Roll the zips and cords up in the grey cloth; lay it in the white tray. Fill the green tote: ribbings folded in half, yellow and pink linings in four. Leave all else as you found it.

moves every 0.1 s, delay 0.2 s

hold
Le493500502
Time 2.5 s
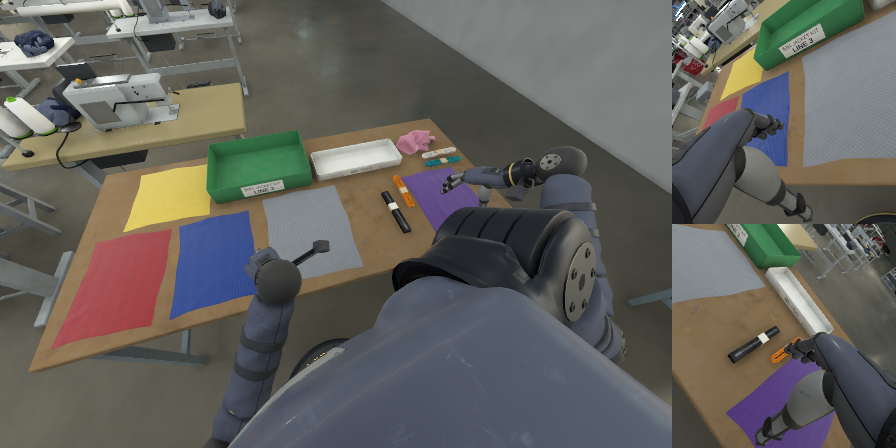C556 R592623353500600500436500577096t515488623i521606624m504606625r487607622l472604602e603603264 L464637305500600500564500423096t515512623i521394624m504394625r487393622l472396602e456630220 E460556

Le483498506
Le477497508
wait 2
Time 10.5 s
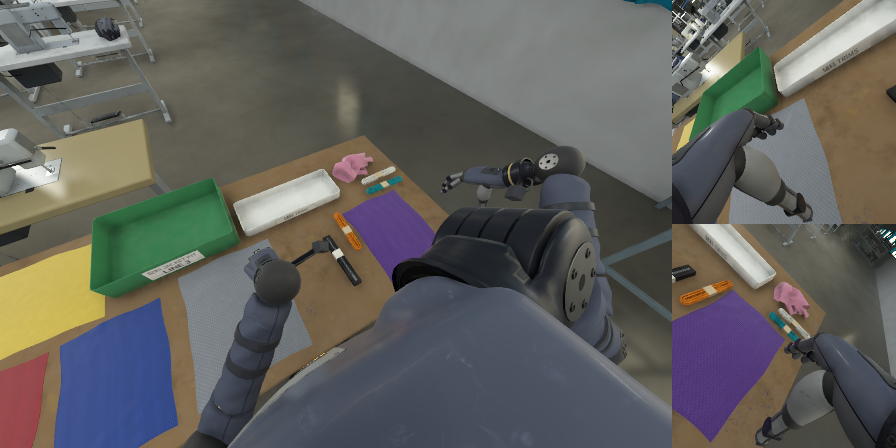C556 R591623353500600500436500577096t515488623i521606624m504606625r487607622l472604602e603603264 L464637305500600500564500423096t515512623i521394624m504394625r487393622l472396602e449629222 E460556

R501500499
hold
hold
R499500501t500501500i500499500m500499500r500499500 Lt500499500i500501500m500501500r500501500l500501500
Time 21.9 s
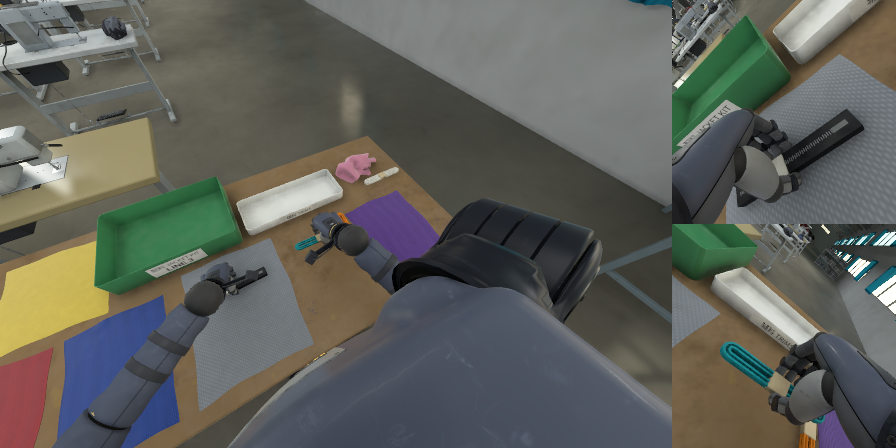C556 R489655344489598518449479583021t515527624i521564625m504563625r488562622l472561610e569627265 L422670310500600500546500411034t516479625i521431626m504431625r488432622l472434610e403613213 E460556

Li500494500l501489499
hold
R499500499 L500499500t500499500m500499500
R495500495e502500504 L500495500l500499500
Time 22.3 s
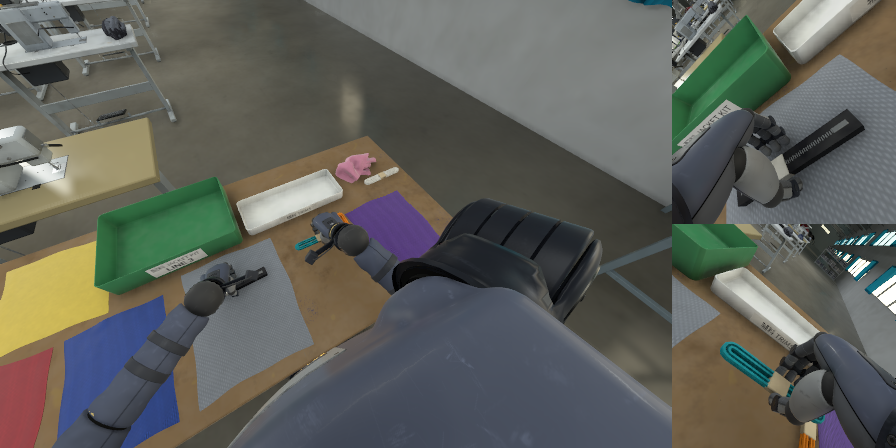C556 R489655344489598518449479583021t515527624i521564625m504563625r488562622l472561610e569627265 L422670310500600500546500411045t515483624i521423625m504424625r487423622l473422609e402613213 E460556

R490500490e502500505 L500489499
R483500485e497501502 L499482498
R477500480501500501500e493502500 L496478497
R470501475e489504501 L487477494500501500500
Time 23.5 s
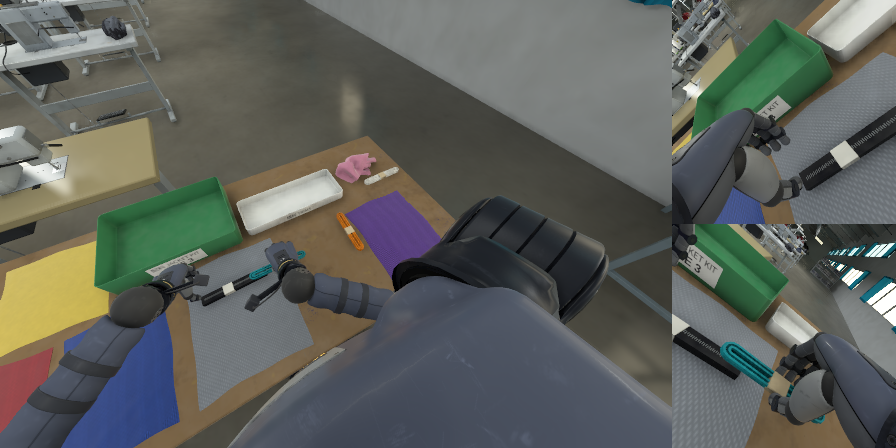C556 R451657317485596524449472581021t515527624i521564625m504563625r488562622l472561610e553631280 L397653300500600500542500409044t515483624i521423626m504424625r487423622l473421609e388599200 E460556

R461507475502500502500e465503489 L466493494500503500500
R463507477502500502500 L467493496500504500500
R467509480502499501500 L469495499500504500500
R474512484501499501500 L474496501500503500500
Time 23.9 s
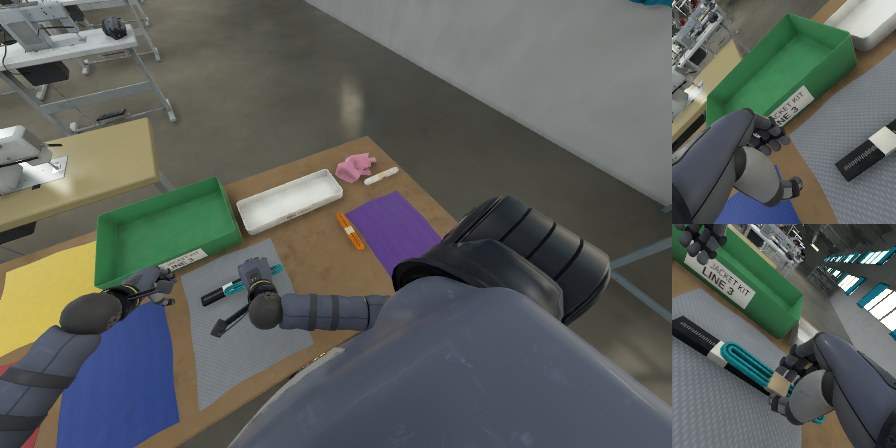C556 R437660308483595527450468581021t515527624i521564625m504563625r488562622l472561610e539632278 L385650299500600500537500407044t515482624i521423626m504424625r487423622l473421609e384593196 E460556

R480514488501500501500 L479497501500502500500
R486512492e487499500 L484498501
R490509494501500501500e491499505 L489499500500501501500
Re495499504 L495499500
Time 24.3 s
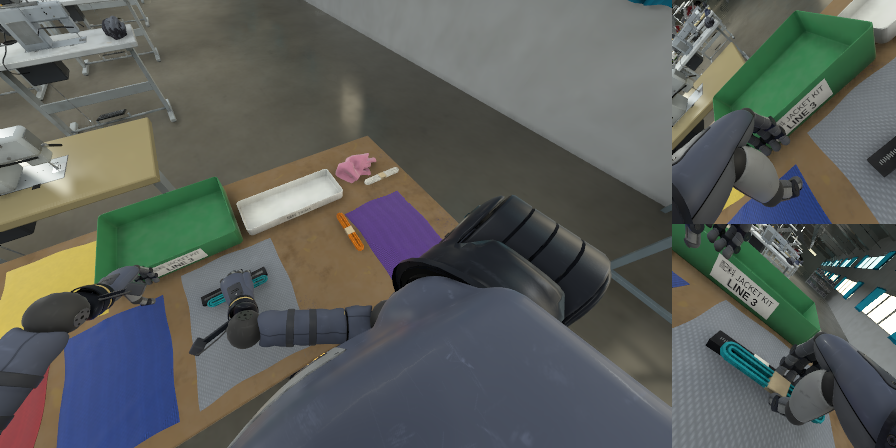C556 R427665303482594528450466580021t515527624i521564625m504563625r488562622l472561610e530631275 L375649299500600500534500406044t515482624i521423626m504424625r487423622l473421609e382589196 E460556

R499501499
hold
hold
hold
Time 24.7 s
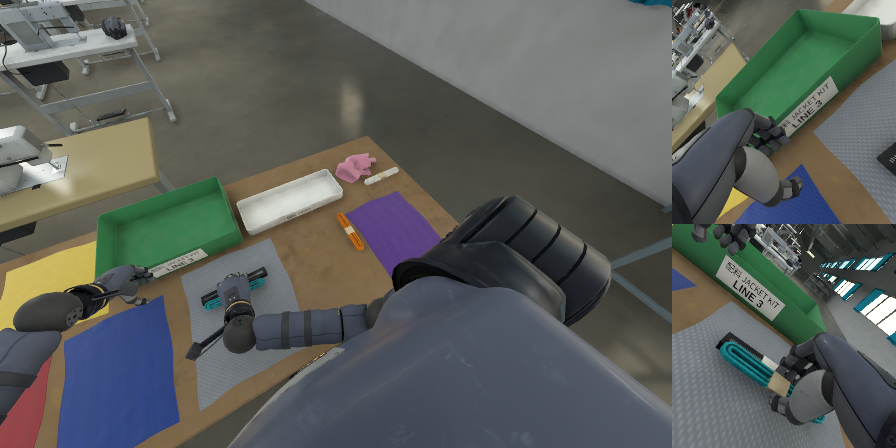C556 R426667302482594529450466579021t515527624i521564625m504563625r488562622l472561610e529631276 L374649299500600500534500406044t515482624i521423626m504424625r487423622l473421609e382589196 E460556

R500502500500498500500
R501503500500496500500
R501502500
R501501499t500509498i499496499m501498500r500498499
R500501499t500503500i500499500m500499500r500499500
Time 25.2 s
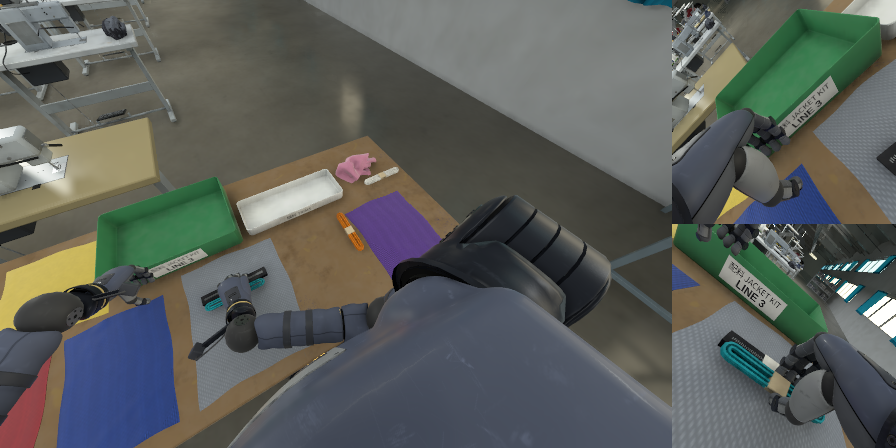C556 R426667302481594528447466578021t515527624i521564625m504563625r488562622l472561610e530631277 L374649299500600500534500406044t515482624i521423626m504424625r487423622l473421609e382589196 E460556

Rt500499500i500501500m500501500r500501500l500501500
Rt500498500i501502500m499502500r500502500l500503500
Rt500497500i500503500m500504500r500504500l500504500
Rt500497500i500504500m500505500r500505500l500505500
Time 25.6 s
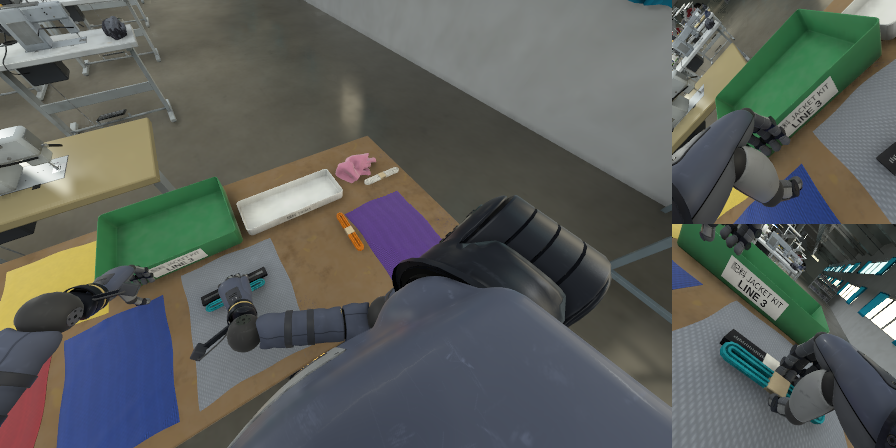C556 R426668302481594528447466578024t515525624i521565625m504564625r488563622l472561610e530631277 L374649299500600500534500406044t515482624i521423626m504424625r487423622l473421609e382589196 E460556

Rt500494500i500507500m500508500r500510500l501510500
Rt500496500i500506500m500507500r500509500l501510500
Ri500505500l500509499
Rl500505499
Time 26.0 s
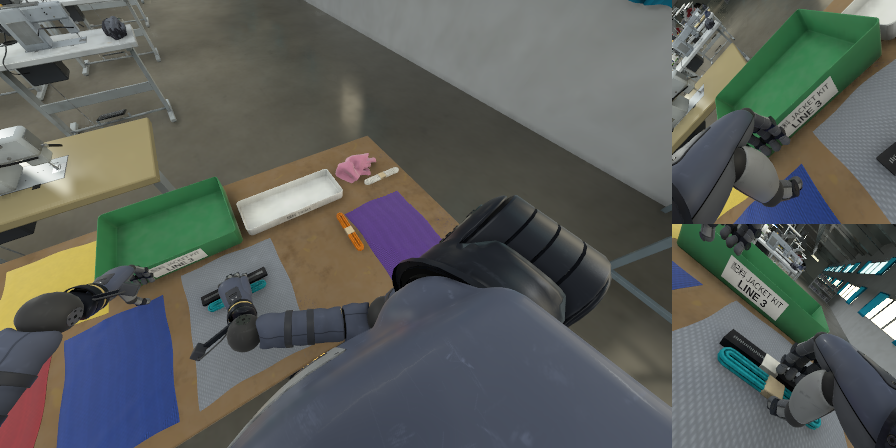C556 R426668302481594528447466578035t515521624i521571625m504571625r488570622l472570610e530631277 L374649299500600500534500406044t515482624i521423626m504424625r487423622l473421609e382589196 E460556

hold
hold
hold
hold
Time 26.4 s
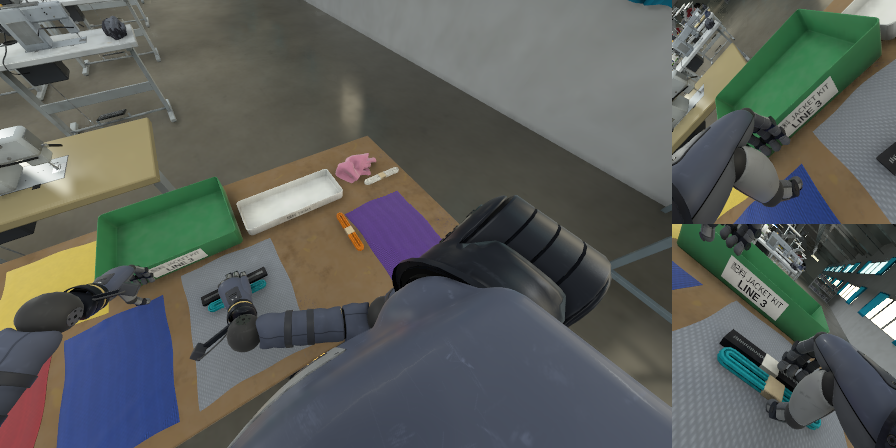C556 R426668302481594528447466578040t515519624i521574625m504574625r488575622l473577609e530631277 L374649299500600500534500406044t515482624i521423626m504424625r487423622l473421609e382589196 E460556

R502492501499500499500t500499500i500501500m500501500r500501500l500501500
R505484502499501499500
R511479507498502499500
R519478513497503498500
R528480523496503497500e519501513
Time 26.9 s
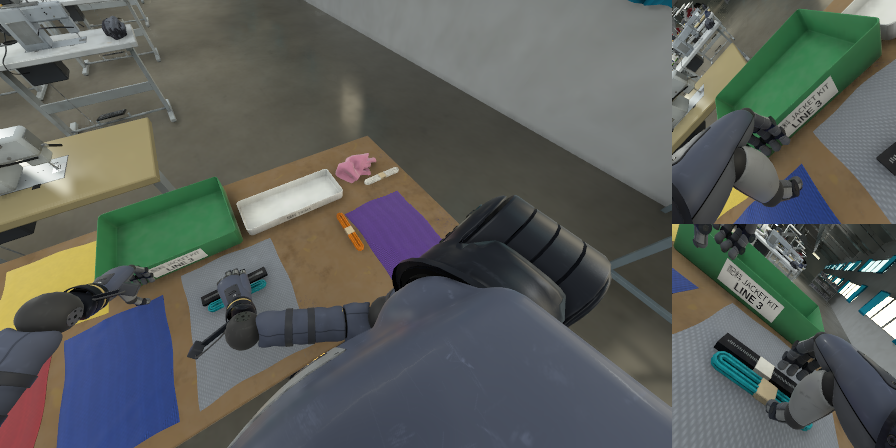C556 R429662303482595527448468579042t515519624i521575625m504575625r488575622l473577609e531631277 L374649299500600500534500406044t515482624i521423626m504424625r487423622l473421609e382589196 E460556

R534484531496502497500
R537488536497502498500e530498526
R538491536498502499500e532495529
R537493537498502498500
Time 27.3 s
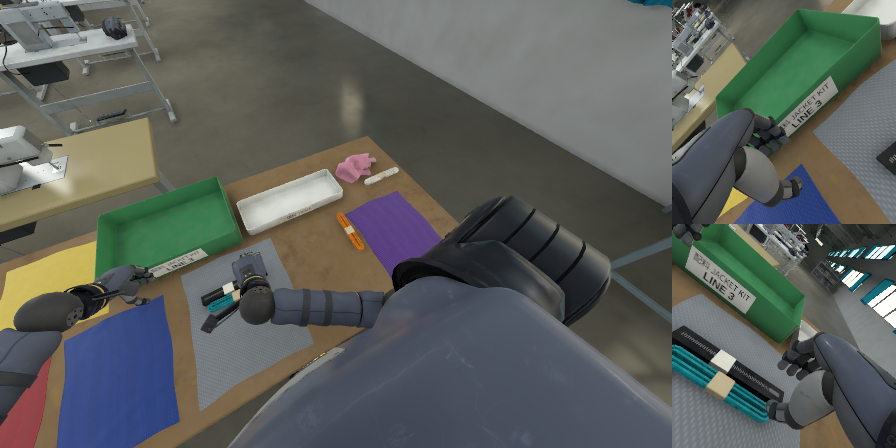C556 R442655315486597522450474582042t515518624i521575625m504575625r488576622l473577609e541631284 L374649299500600500534500406044t515482624i521423626m504424625r487423622l473421609e382589196 E460556

R537494538498501498500
R537495538498501499500
R537496538498501499500e534487523
R537497539498501498500e533484524
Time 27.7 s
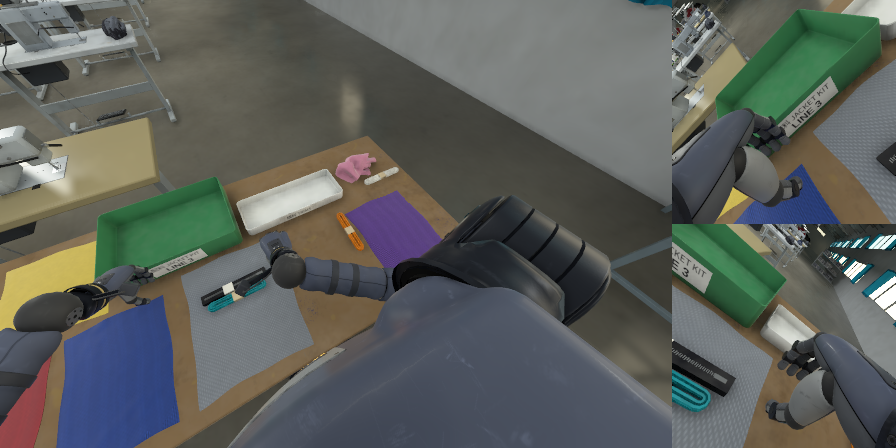C556 R460652332489598519451478584042t515518624i521575625m504575625r488576622l473577609e556628294 L374649299500600500534500406044t515482624i521423626m504424625r487423622l473421609e382589196 E460556

R537497539498501498500e533482522
R537498538498501499500e533480520
R536499538498501499500e532478519 L500500500
R536499539497500498500
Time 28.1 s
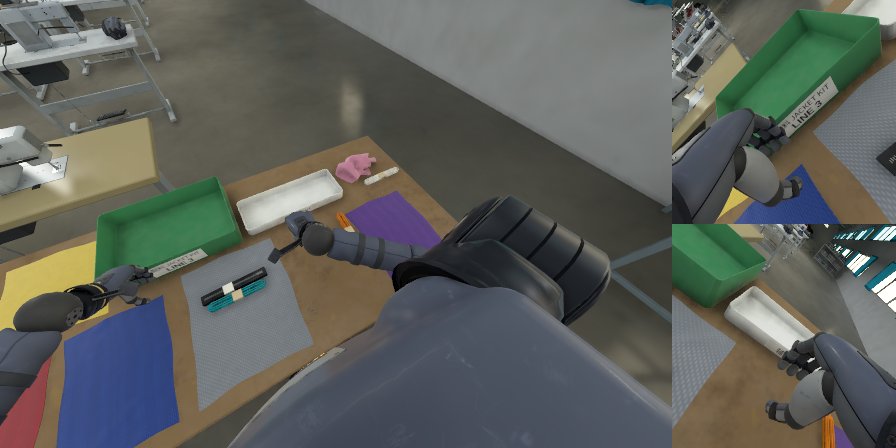C556 R474651347491598516451481585042t515518624i521575625m504575625r488576622l473577609e570620304 L374649299500600500534500406044t515482624i521423626m504424625r487423622l473421609e382589196 E460556

R537500539497500498500
R537501539497500498500
R536501539497500499500
R535501540497500498500
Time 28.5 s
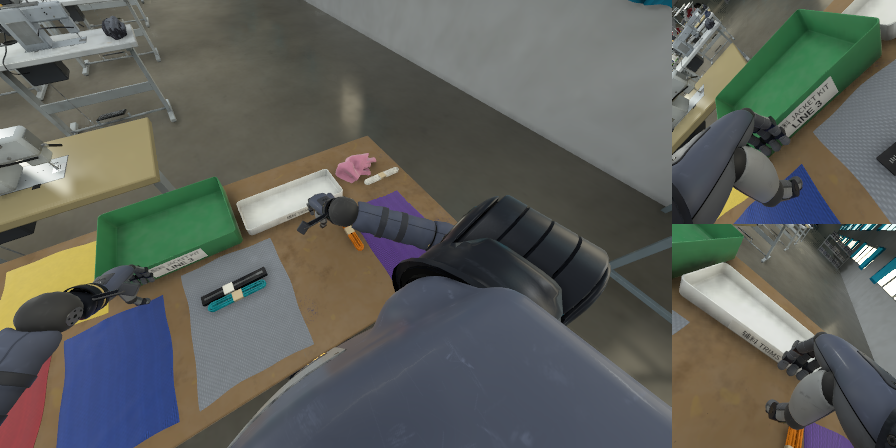C556 R490651363493599512451486586042t515518624i521575625m504575625r488576622l473577609e583609311 L374649299500600500534500406044t515482624i521423626m504424625r487423622l473421609e382589196 E460556

R535501540497501498500
R535501540498501498500e515471516
R535502540498500498500
R535502541497500498500
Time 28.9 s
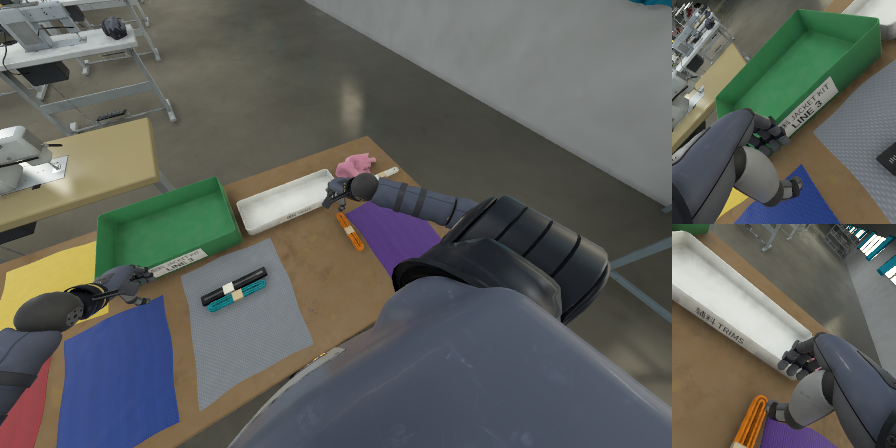C556 R505652380496600508451491587042t515518624i521575625m504575625r488576622l473577609e591597318 L374649299500600500534500406044t515482624i521423626m504424625r487423622l473421609e382589196 E460556

R535503540497500499500
R534503540498500499500
R534504540498500498500
R535504540498500498500
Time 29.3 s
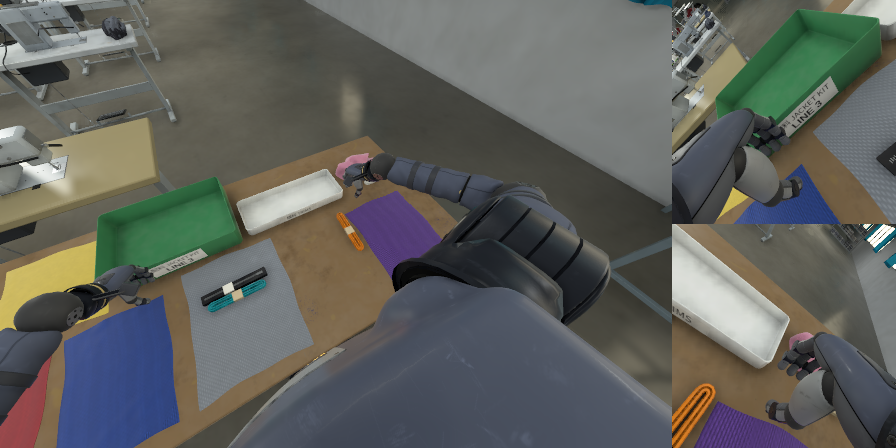C556 R520653397498600503451496587042t515518624i521575625m504575625r488576622l473577609e593587324 L374649299500600500534500406044t515482624i521423626m504424625r487423622l473421609e382589196 E460556

R535505540498500499500
R535506540498500499500
R534508538
R532510535
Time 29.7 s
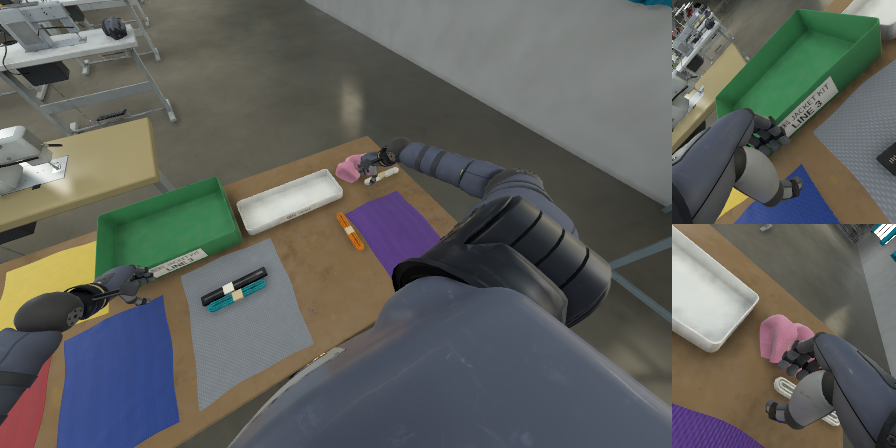C556 R536655414500600500451500587042t515518624i521575625m504575625r488576622l473577609e589585329 L374649299500600500534500406044t515482624i521423626m504424625r487423622l473421609e382589196 E460556

R529513531
R523516525
R518519518501501499500
R512517512
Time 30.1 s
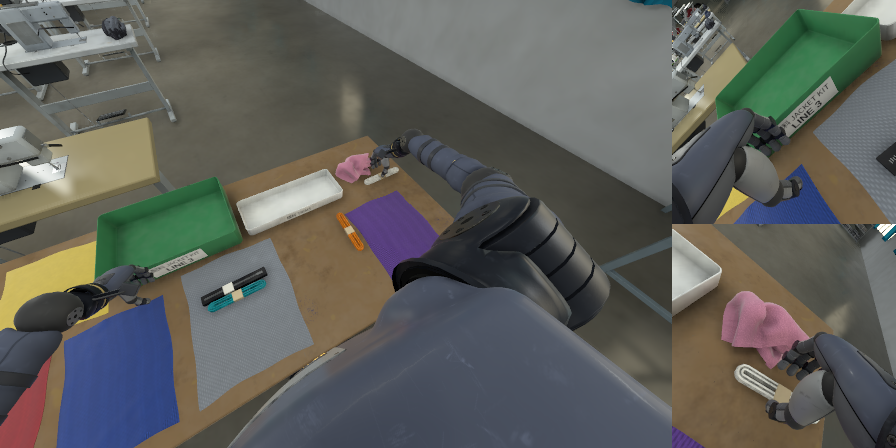C556 R548661428499600499451500587042t515518624i521575625m504575625r488576622l473577609e578590334 L374649299500600500534500406044t515482624i521423626m504424625r487423622l473421609e382589196 E460556

R508512508
R504506504
R502502501
hold
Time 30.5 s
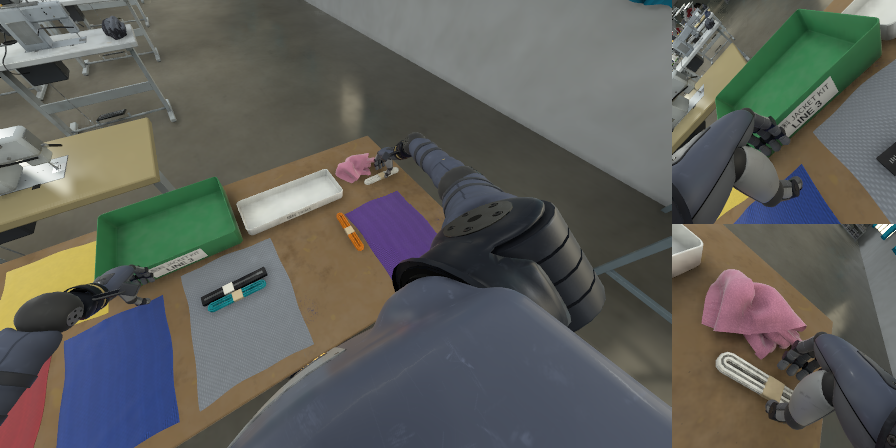C556 R551666431500600500451500587042t515518624i521575625m504575625r488576622l473577609e570592337 L374649299500600500534500406044t515482624i521423626m504424625r487423622l473421609e382589196 E460556

R501500500
hold
hold
R500504499
R500508499
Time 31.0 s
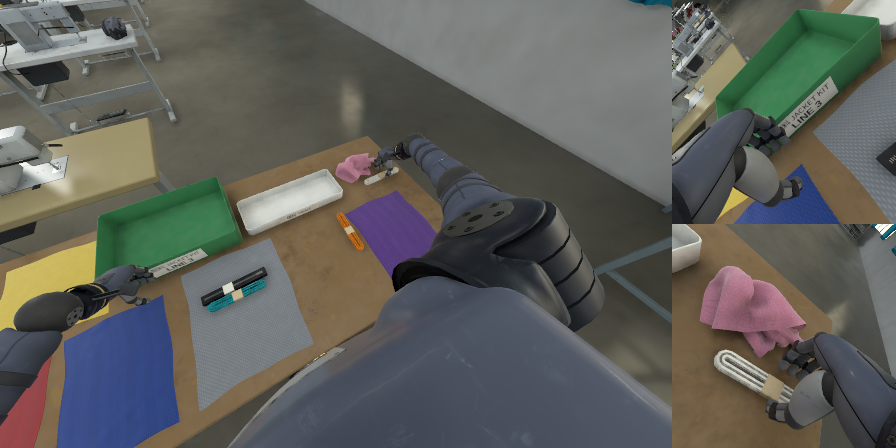C556 R552666431500600500451500587042t515518624i521575625m504575625r488576622l473577609e570592337 L374649299500600500534500406044t515482624i521423626m504424625r487423622l473421609e382589196 E460556

R499509499
R499508500
R499506500
R500503500
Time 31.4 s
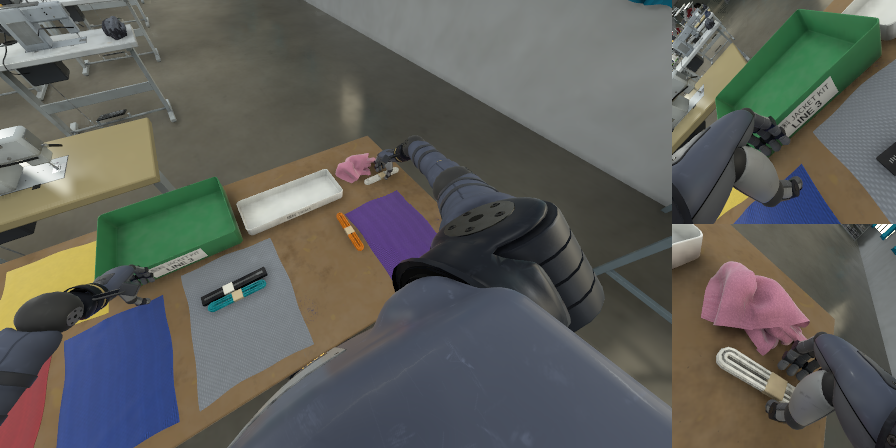C556 R551669431500600500451500587042t515518624i521575625m504575625r488576622l473577609e567593338 L374649299500600500534500406044t515482624i521423626m504424625r487423622l473421609e382589196 E460556

hold
hold
R500500500t500505500i500496500m500496500r500496500l500495500
Ri500495500m500495500r500495500l500494500
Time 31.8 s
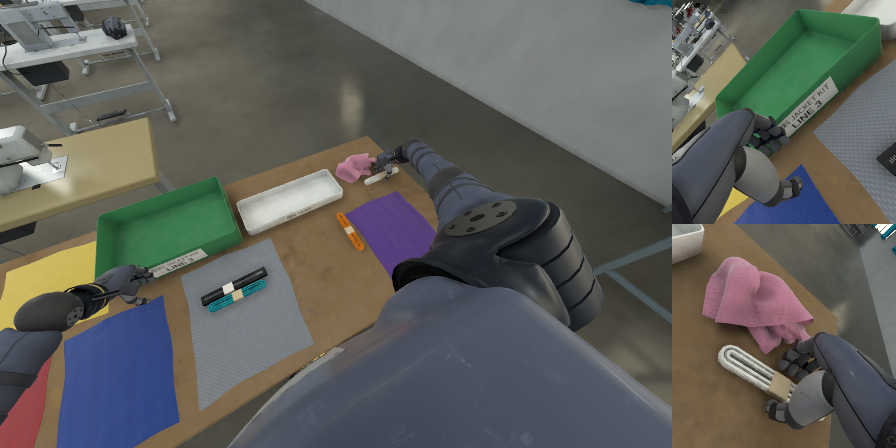C556 R551671431500600500451500587042t515518624i521575625m504575625r488576622l473577609e566593338 L374649299500600500534500406044t515482624i521423626m504424625r487423622l473421609e382589196 E460556

Rt500505500m500495500r500495500l500494500
Rt500504500i500495500m500495500r500495500l500495500
Rt500504500i500496500m500495500r500495500l500495500
Rt500504500i500495500m500495500r500495500l500495500
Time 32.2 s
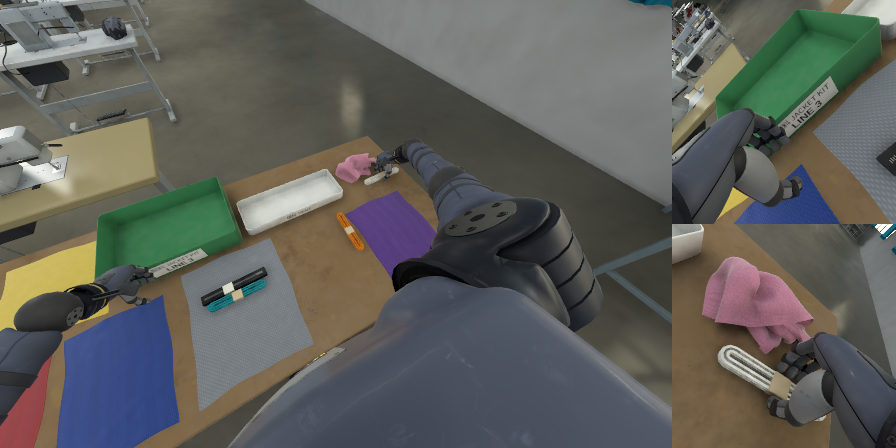C556 R551671431500600500451500587031t515524624i521570625m504570625r488570622l472571609e566593338 L374649299500600500534500406044t515482624i521423626m504424625r487423622l473421609e382589196 E460556

Rt499500500i500495500m500495500r500495500l500495500
Rt500501500i499500500m500499500r500495500l500496500
Rt500507498i499498499m500499499
Rt501514497i500497499m500499499r500499499
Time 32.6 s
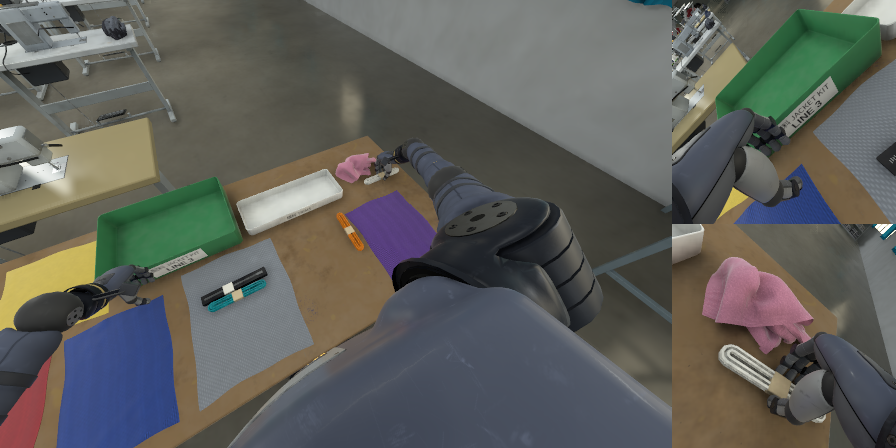C556 R551671431500600500451500587027t515523625i521566626m504565626r488565622l472565609e566593338 L374649299500600500534500406044t515482624i521423626m504424625r487423622l473421609e382589196 E460556

Rt501517496i500494498m500497498r500496499
Rt500514496i500493498
Rt500513497i500492498m500495499r500497499l500499500
Ri500492498r500496499
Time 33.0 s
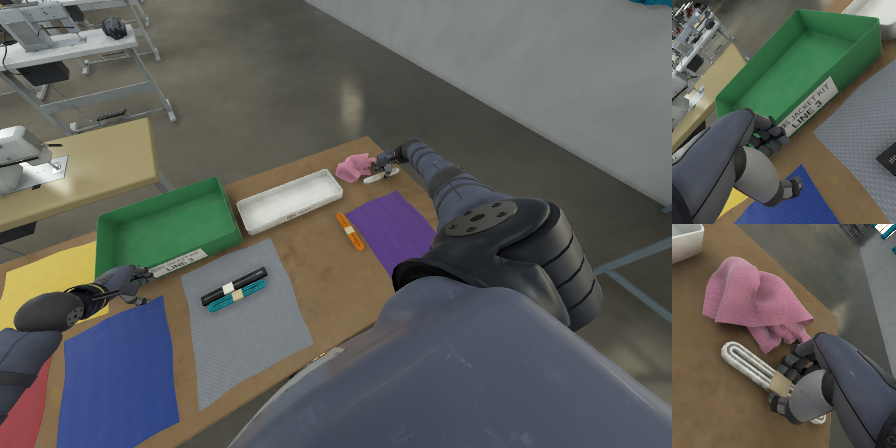C556 R551671431500600500451500587023t516528624i521566625m504565625r487564622l472564609e566593338 L374649299500600500534500406044t515482624i521423626m504424625r487423622l473421609e382589196 E460556

hold
Rt499512497
hold
hold
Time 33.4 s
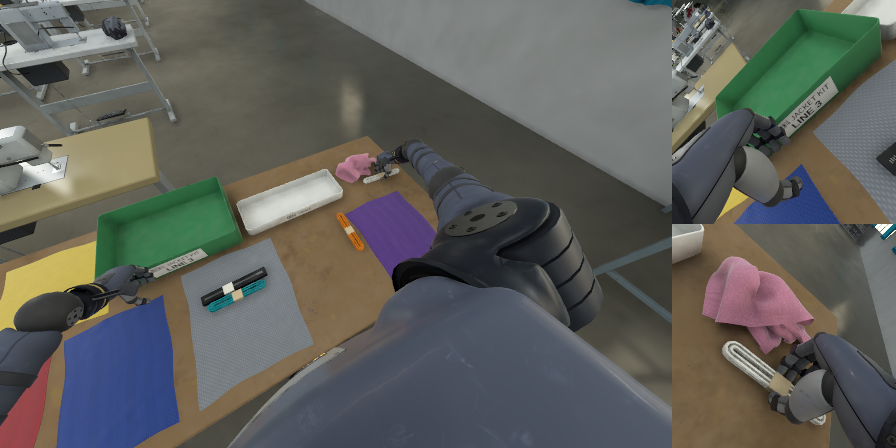C556 R551671431500600500451500587021t516528624i521565625m504564625r487562622l472563609e566593338 L374649299500600500534500406044t515482624i521423626m504424625r487423622l473421609e382589196 E460556

R500492498
R500484494500499501500
R499477488
R494474481
R485477472
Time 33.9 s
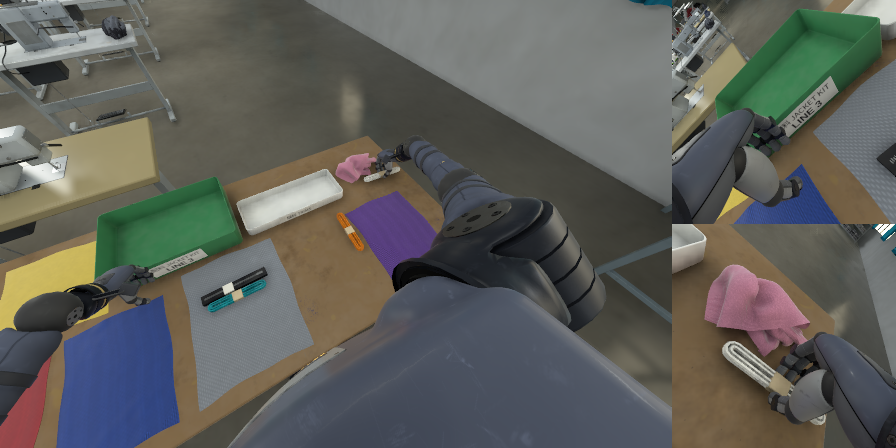C556 R551665429500600500451500587021t516528624i521565625m504564625r487562622l472563609e575592334 L374649299500600500534500406044t515482624i521423626m504424625r487423622l473421609e382589196 E460556

R475482463499499500500
R467487458499498501500
R464490459
R464492461
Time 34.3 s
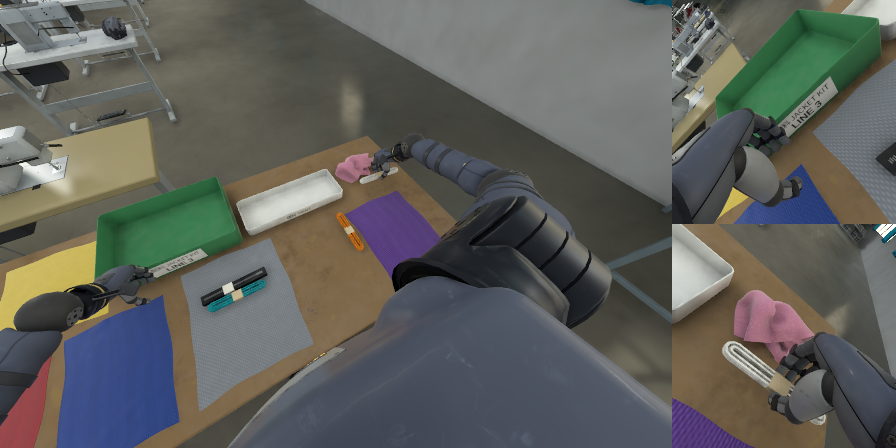C556 R542657415500600500450500586021t516528624i521565625m504564625r487562622l472563609e591585328 L374649299500600500534500406044t515482624i521423626m504424625r487423622l473421609e382589196 E460556

R463493462
R462494462t498512497m501497499r501497499
R462495463499499500500
R462496463
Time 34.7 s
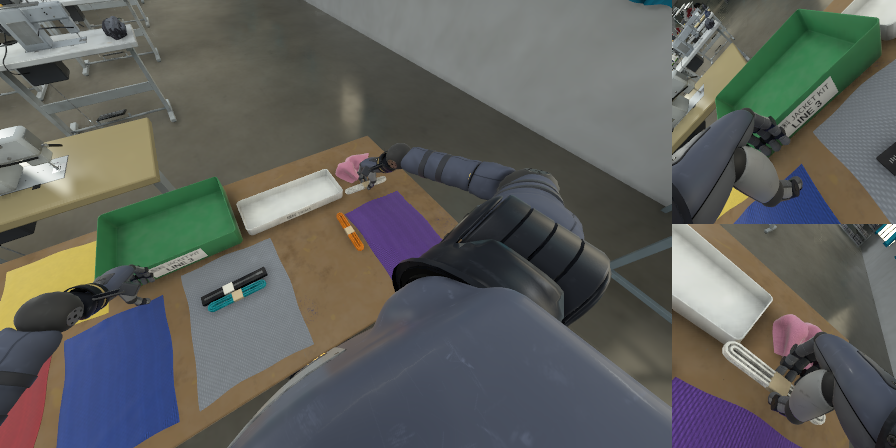C556 R526654398500600500449500586021t516528624i521565625m504564625r487562622l472563609e595584324 L374649299500600500534500406044t515482624i521423626m504424625r487423622l473421609e382589196 E460556

R462496463
R462497464
R462497464
R461498464500499500500
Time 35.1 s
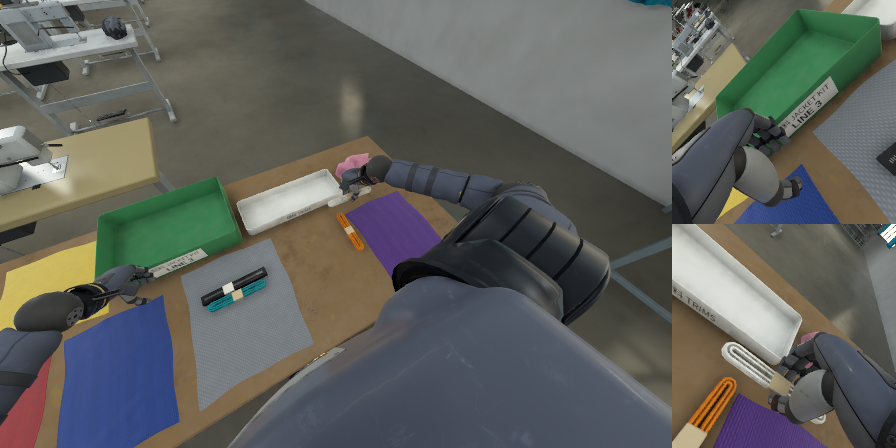C556 R510652382500600499449500586021t516528624i521564625m504564625r488562622l472563609e592591322 L374649299500600500534500406044t515482624i521423626m504424625r487423622l473421609e382589196 E460556

R461498464
R461499464e477524496
R461500464500499501500
R461500465
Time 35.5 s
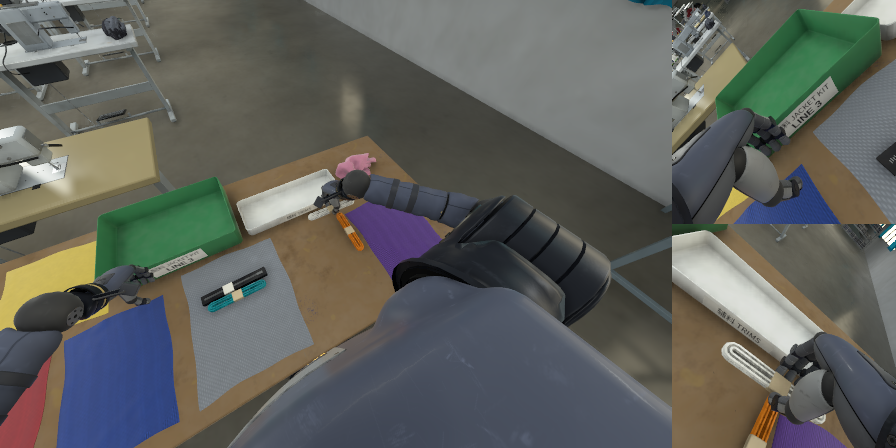C556 R493652367500600500448500585021t516528624i521564625m504564625r488562622l472563609e583602320 L374649299500600500534500406044t515482624i521423626m504424625r487423622l473421609e382589196 E460556

R461500464499499500500
R461500464
R461501465500499500500
R461502465
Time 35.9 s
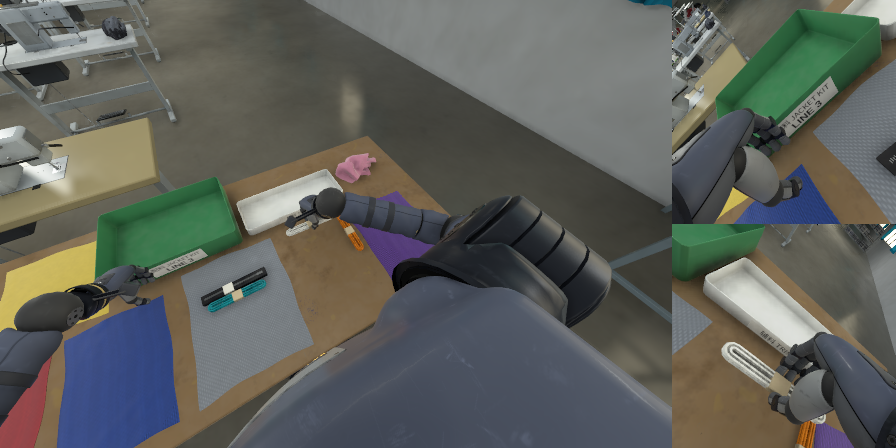C556 R474652350500600499447500585021t516528624i521564625m504564625r488562622l472563609e569613317 L374649299500600500534500406044t515482624i521423626m504424625r487423622l473421609e382589196 E460556

R461502465500499500500e462518490
R460502465e461515490
R460503466500499500500
R460503466
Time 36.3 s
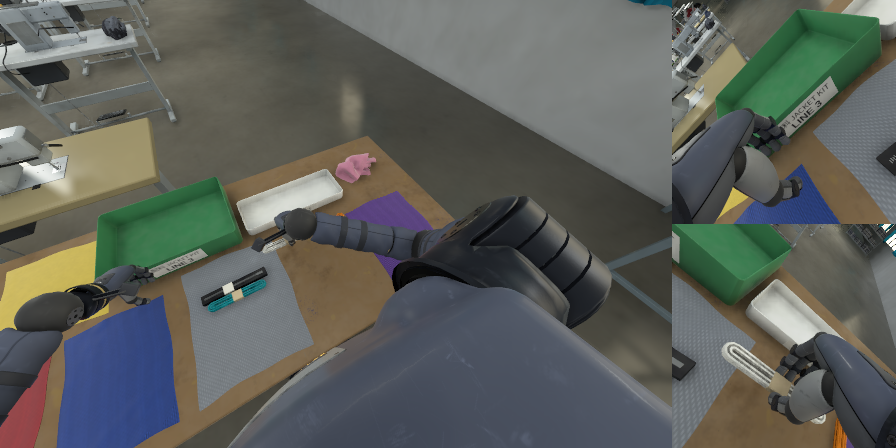C556 R460653337499600500446500584021t516528624i521564625m504564625r488562622l472563609e553621312 L374649299500600500534500406044t515482624i521423626m504424625r487423622l473421609e382589196 E460556

R460503467500499500500
R460505467
R460506468e461504484
R462507470e463501485
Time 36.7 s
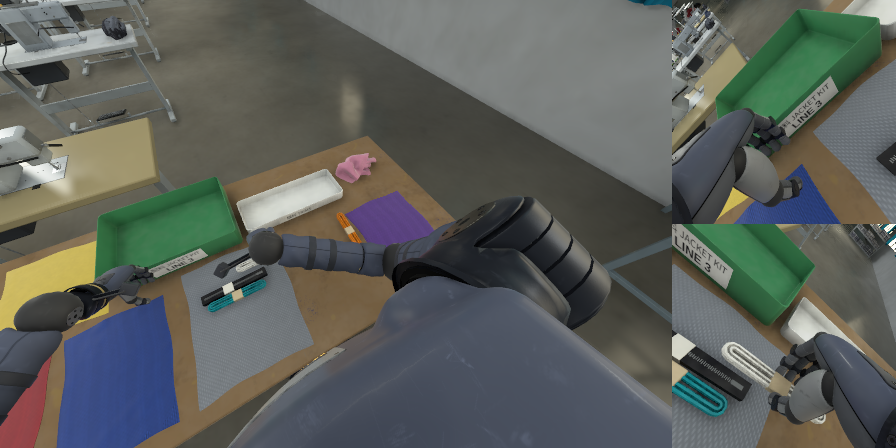C556 R442654323500600500445500583021t516528624i521564625m504564625r488562622l472563609e535625305 L374649299500600500534500406044t515482624i521423626m504424625r487423622l473421609e382589196 E460556

R465508474e467499485
R472513479
R479516485
R486515491
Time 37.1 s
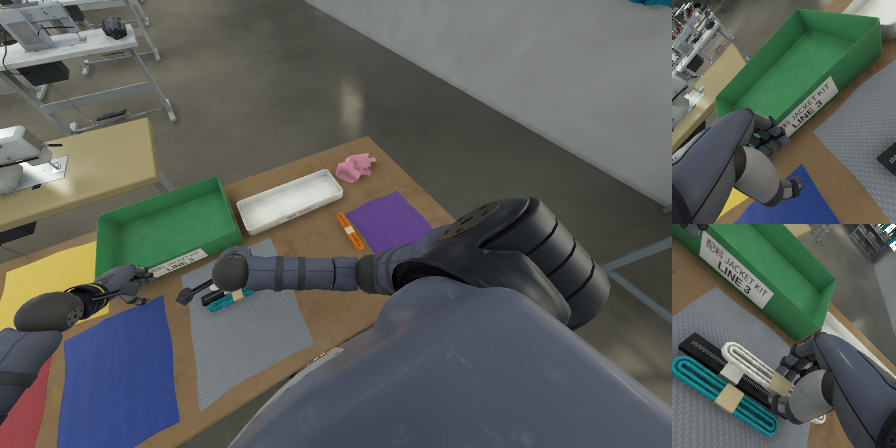C556 R428659312500600500445500583021t516528624i521564625m504564625r488562622l472563609e521625299 L374649299500600500534500406044t515482624i521423626m504424625r487423622l473421609e382589196 E460556

R491511494
R496506497
R499502499
hold
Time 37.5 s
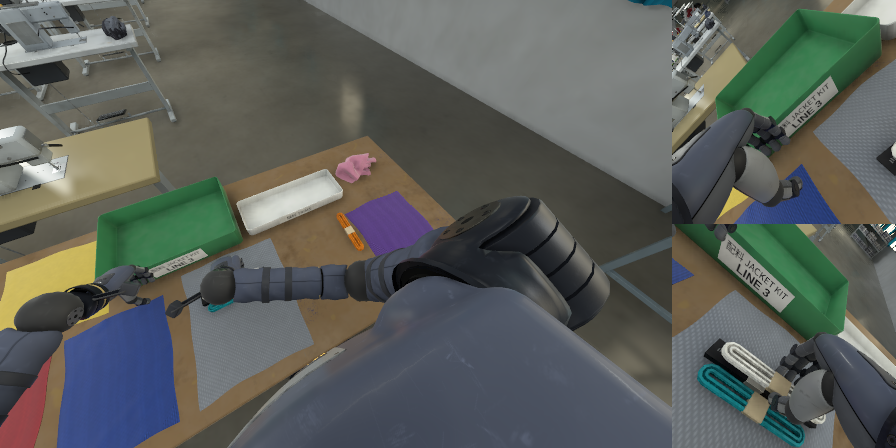C556 R423663309500600500445500583021t516528624i521564625m504564625r488562622l472563609e517625296 L374649299500600500534500406044t515482624i521423626m504424625r487423622l473421609e382589196 E460556

hold
R500503501500499500500
R499506502
R499507502
R499505501
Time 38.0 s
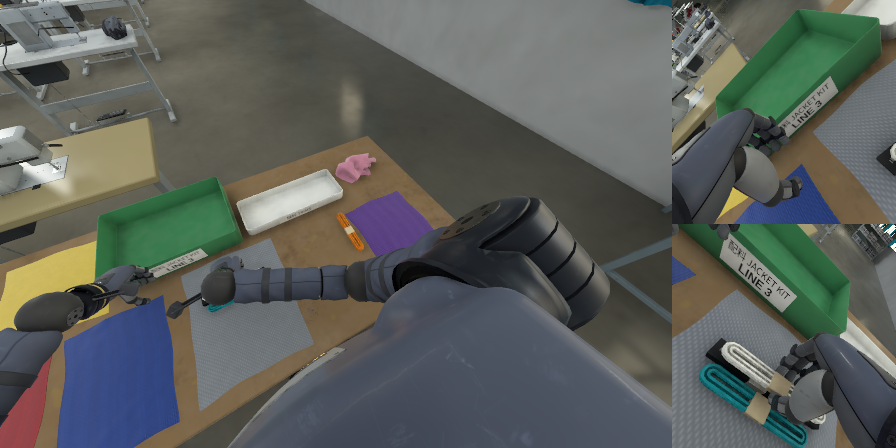C556 R423665309500600500444500583021t516528624i521564625m504564625r488562622l472563609e517625296 L374649299500600500534500406044t515482624i521423626m504424625r487423622l473421609e382589196 E460556

hold
R500501500t499509498i500495499m500498499r500498499
R500501500t499503500i500498500m500499500r500499500
Rt500499500i500501500m500501500r500501500l500501500
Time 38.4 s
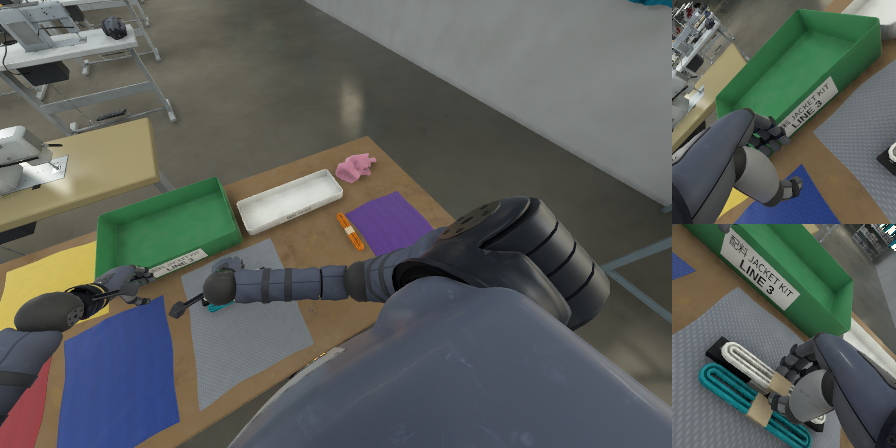C556 R422666309500600500444500583021t516528624i521564625m504564625r488562622l472563609e517625296 L374649299500600500534500406044t515482624i521423626m504424625r487423622l473421609e382589196 E460556

Rt500498500i500502500m500502500r500502500l500503500
Rt500497500i500504500m500504500r500504500l500504500
Rt500497500i500504500m500505500r500504500l500505500
Rt500495500i500507500m500507500r500510500l500510500
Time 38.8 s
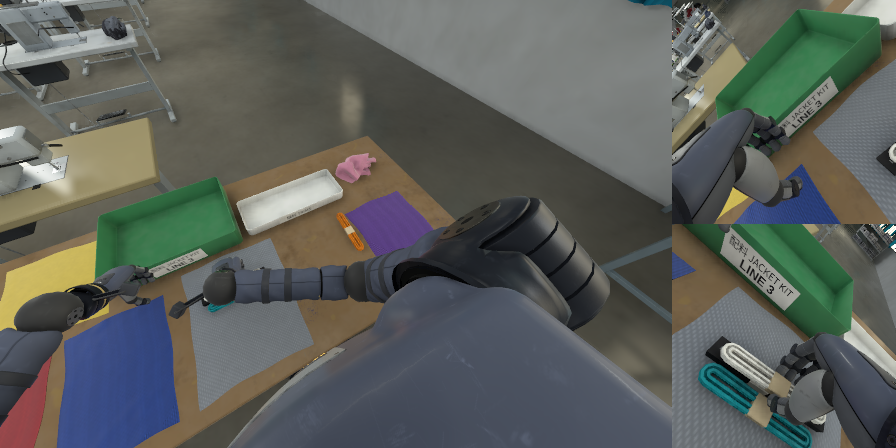C556 R422666309500600500444500583027t516525625i521567625m504566625r488565622l472565609e517625296 L374649299500600500534500406044t515482624i521423626m504424625r487423622l473421609e382589196 E460556

Ri500504500r500508500l500509500
Ri500503500
Rt499499500
hold
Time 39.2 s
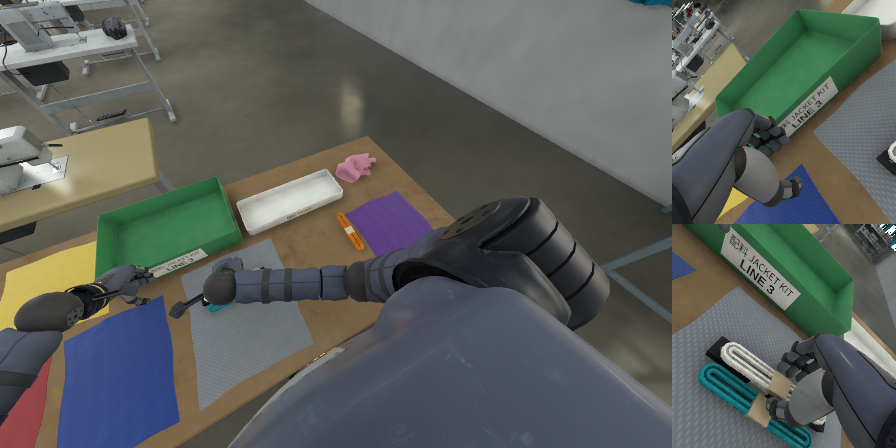C556 R422667309500600500444500583038t516520625i521573625m504573625r488574622l472575609e517625296 L374649299500600500534500406044t515482624i521423626m504424625r487423622l473421609e382589196 E460556

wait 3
R502492501t500498500i500502500m500502500r500502500l500503500
R504485502500498500500
R510480505500495500500m500502500
R518478510500492500500
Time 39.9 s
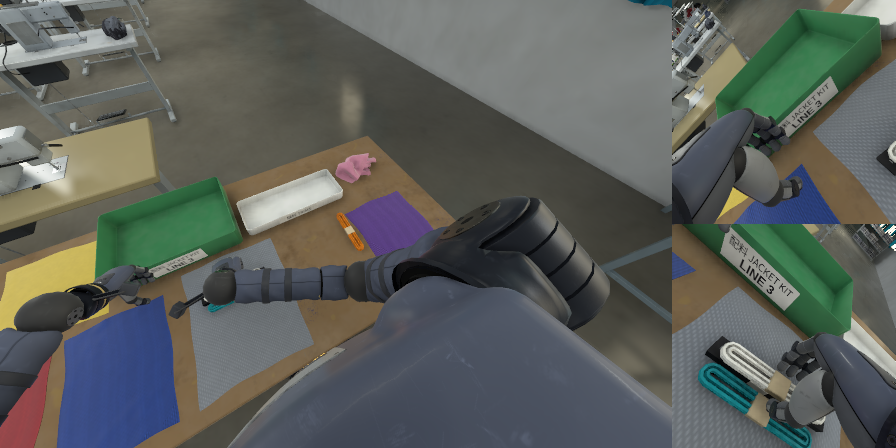C556 R423663310500600500443500582041t515519625i521574625m504574625r488575622l472577609e518625296 L374649299500600500534500406044t515482624i521423626m504424625r487423622l473421609e382589196 E460556

R527482515500488500500e530498525
R534487519500484500500e540496530
R536491520500482500500e544493530
R535493520500482500500e544489529
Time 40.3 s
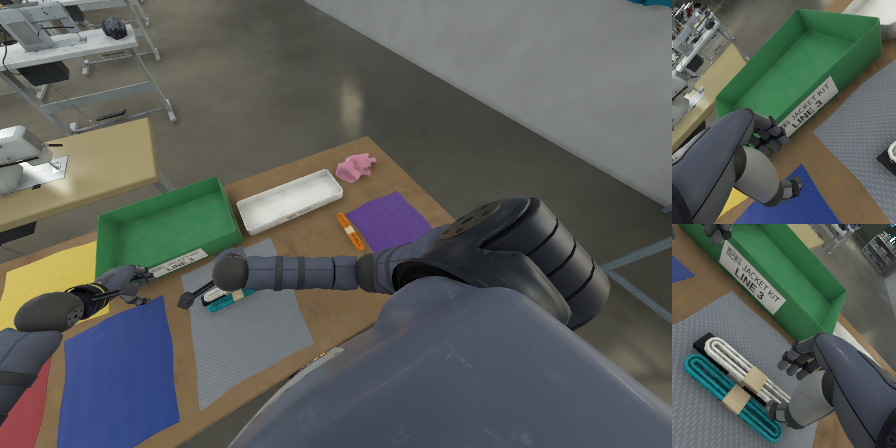C556 R432656314500600500433500574042t515518625i521575625m504575625r488576622l472578609e530624306 L374649299500600500534500406044t515482624i521423626m504424625r487423622l473421609e382589196 E460556

R534495519500482500500
R534496519500482500500
R535497520500482499500
R535497521500482499500
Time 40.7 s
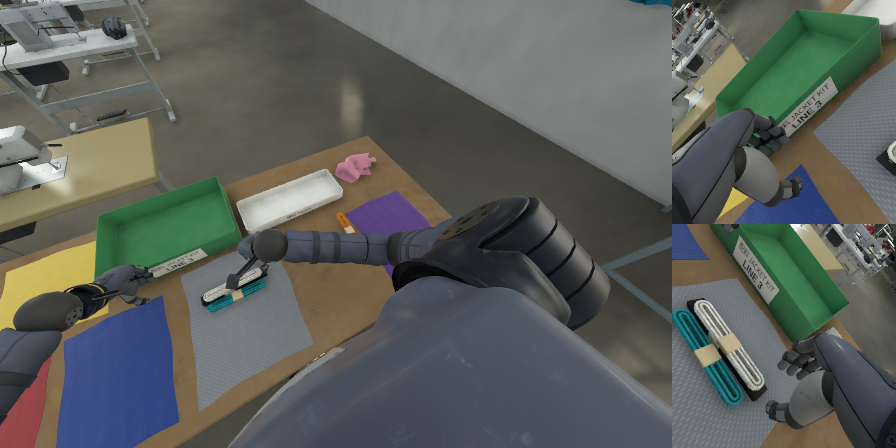C556 R447653323500600500415500553042t515518625i521575625m504575625r488576622l472578609e549618317 L374648299500600500534500406044t515482624i521423626m504424625r487423622l473421609e382589196 E460556

R536498520499482500500
R536499520499483500500
R537500521500483500500
R538500522500482500500
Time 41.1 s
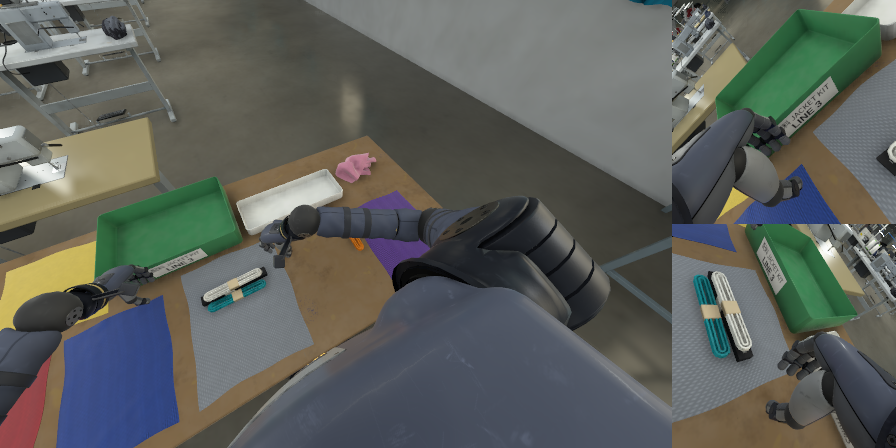C556 R462652331500600500404500529042t515518625i521575625m504575625r488576622l472578609e567606327 L374648299500600500534500406044t515482624i521423626m504424625r487423622l473421609e382589196 E460556

R540501523499482500500
R540502523499482500500
R541503524500482500500
R541504524500482500500
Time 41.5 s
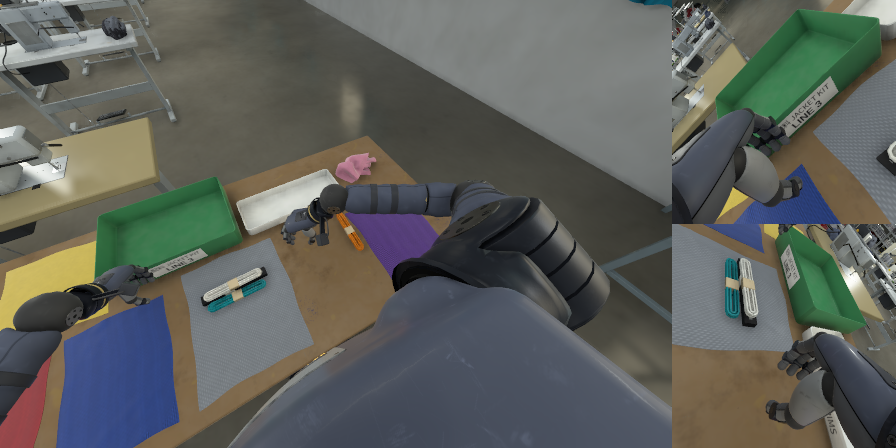C556 R478653341500600500400500503042t515518625i521575625m504575625r488576622l472578609e582589332 L374648299500600500534500406044t515482624i521423626m504424625r487423622l473421609e382589196 E460556

R542505524500482500500
R541507524499482500500
R540509523499483500500
R537511520500485500500
